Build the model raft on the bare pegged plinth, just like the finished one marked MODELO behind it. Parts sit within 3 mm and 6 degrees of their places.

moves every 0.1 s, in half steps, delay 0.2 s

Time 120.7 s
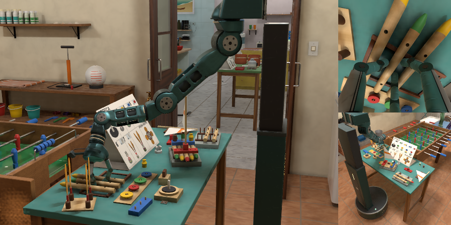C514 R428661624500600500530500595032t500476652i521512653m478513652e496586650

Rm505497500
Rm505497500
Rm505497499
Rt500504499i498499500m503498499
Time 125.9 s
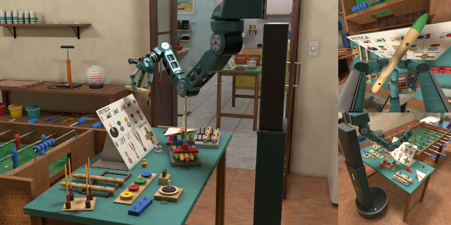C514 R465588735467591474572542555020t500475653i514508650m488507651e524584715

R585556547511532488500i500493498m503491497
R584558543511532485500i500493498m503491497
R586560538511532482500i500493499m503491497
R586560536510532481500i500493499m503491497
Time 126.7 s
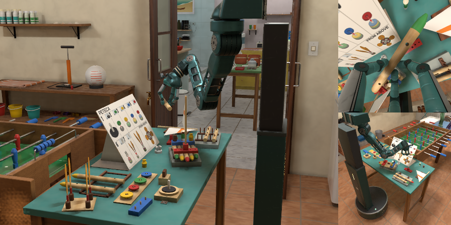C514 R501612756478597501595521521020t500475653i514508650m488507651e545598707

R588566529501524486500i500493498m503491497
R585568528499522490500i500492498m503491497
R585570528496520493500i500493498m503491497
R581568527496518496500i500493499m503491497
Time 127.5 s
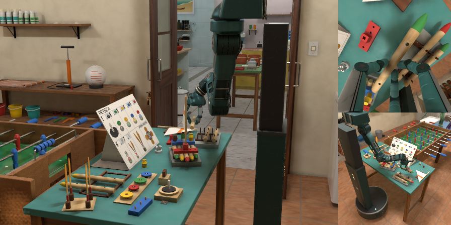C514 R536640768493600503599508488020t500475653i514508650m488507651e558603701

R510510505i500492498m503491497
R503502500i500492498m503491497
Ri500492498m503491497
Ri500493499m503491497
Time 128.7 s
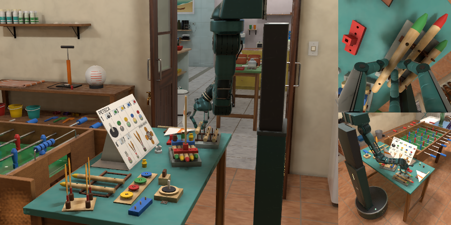C514 R543646770492600502598509483020t500475653i513508650m488507651e561602701

R499506501i500492498m503491497
R499510501499500499500i500492498m503491497
R499512499i500492498m503491497
R500512500i500493499m503491497
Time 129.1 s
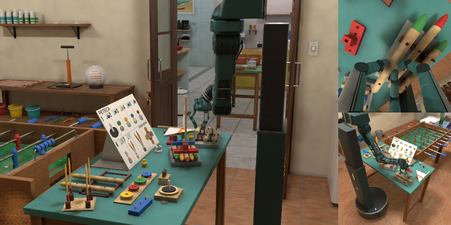C514 R542647771492600502598509483020t500475653i514508650m488507651e561602701

R500512500i501493499m503491497
R500510500i500493499m503491497
R500510500i500492499m503491497
R500512500i500492499m503491497
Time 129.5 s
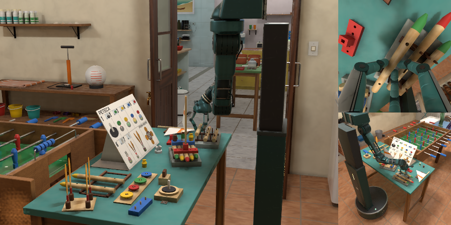C514 R542649771492600502598508483020t500475653i514508650m488507651e561602701

R500512500i500492498m503491497
R500510500i500492498m503491497
R500510500i500492498m503491497
R500512500i501493499m503491497
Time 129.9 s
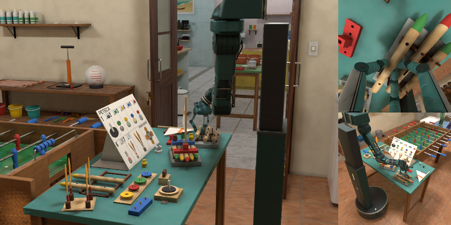C514 R542652771492600502598508483020t500475653i513508650m488507651e561602701

R500512500i501493499m503491497
R500512500i500493499m503491497
R500510500i500492499m503491497
R500508500i500492499m503491497
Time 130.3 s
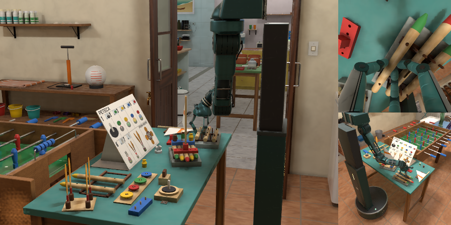C514 R542654771492600501598508483020t500475653i514508650m488507651e560602701

Ri500492498m503491497
Ri500492498m503491497
Ri500493498m503491497
Ri501493499m503491497
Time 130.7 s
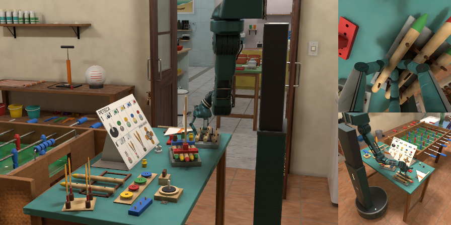C514 R542656771492600502598508483020t500475653i513508650m488507651e561603701

Rt500508497i500496499m501496498
R499500499t500499500i499500500m501500500
Ri501500500m499501500
Rt500499500i502501500m498501500
Rt500499499i503501500m498501500
Rt500498499i503502500m497502500
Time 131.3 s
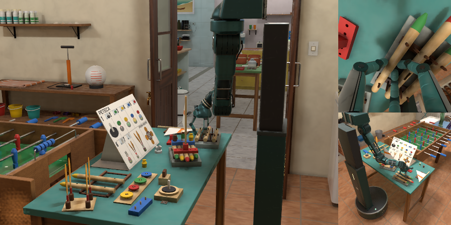C514 R542656771492600502598508483022t500473653i514508650m487507651e560603701

Rt500494500i509505502m489507501
Rt500496500i511507502m486508501
Rt500499500
Rt500502500i504503501m495503501
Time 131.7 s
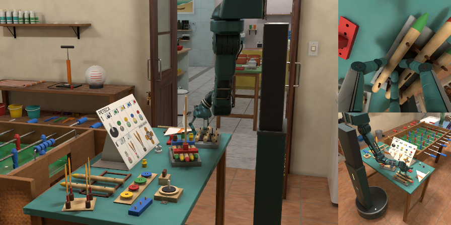C514 R542656770492600502598508483034t500469652i519511651m481511651e560603701

R500500500
hold
R500502500m499500501
R499502501
R497500500
R497500500
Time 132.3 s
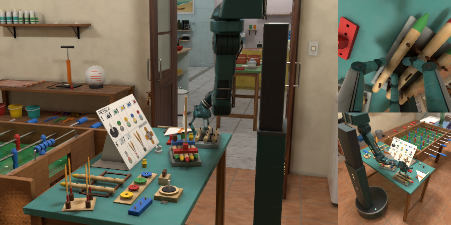C514 R542656771492600501598508483043t500470652i526515652m474515652e560603701

hold
Rm501500500
R500488500
R499470501
R486450499497498497500
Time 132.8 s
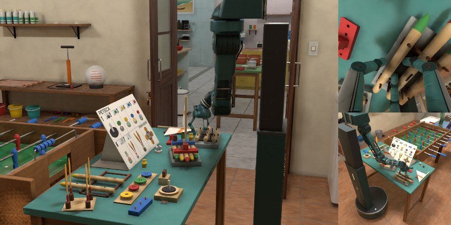C514 R541656771492600502598508483043t500470652i526515652m474515653e560603701

R465436494489494491500
R442426490484492488500
R424424490482490486500
R414430486482490489500
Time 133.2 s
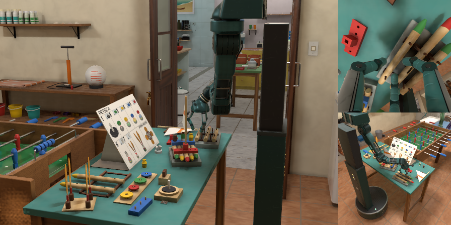C514 R538647770495600499599505485043t500470652i526515652m474515653e558601703

R409436483482492492500
R405442478483492493500
R404446474483490496500
R402450469485490498500
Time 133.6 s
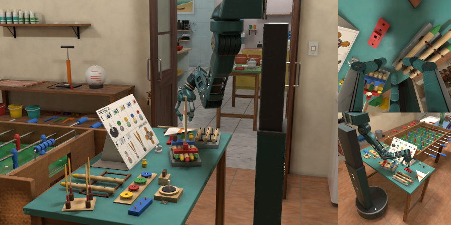C514 R522632766504599486599495491043t500470652i526515652m474515653e549595711

R403454467486490499500
R403458461487488501500
R406462455487488501500
R406462450487486501500
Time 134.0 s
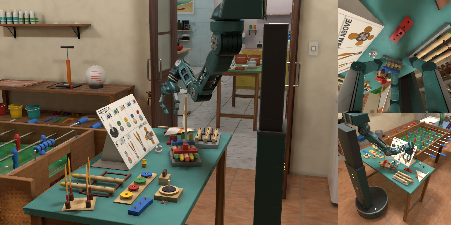C514 R501621760508597476600491499043t500470652i526515652m474515653e536588716

R409464444487486501500
R411466440487486501500
R413470433489484502500
R417472429489482502500
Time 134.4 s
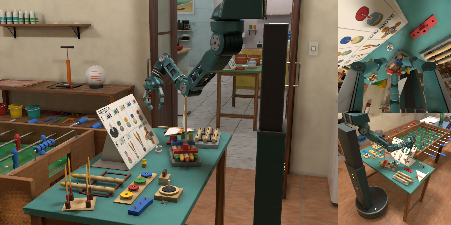C514 R482613749511594468599491510043t500470652i526515652m474515653e525582716

R422474425489480502500
R426476418490478504500
R431480414491478502500
R437484409493476504500
